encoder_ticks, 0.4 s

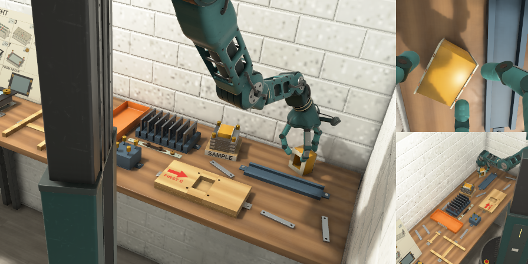R joints -50 30 52 -23 -47 -157, 453 360 71, 9 -13 -99, -83 -56 0, 69, tips 0 -61 153, 29 17 153, -29 17 153. Torso joints 811. Base. Camera 88 -767 794, 3 85 -52, 100 2 9
1479,2392,2641,1782,1511,261,69,0,-61,153,29,17,153,-29,17,153,811,0,0,2048

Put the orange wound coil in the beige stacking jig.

1479,2392,2638,1780,1516,264,63,0,-55,153,25,14,153,-25,14,153,811,0,0,2048
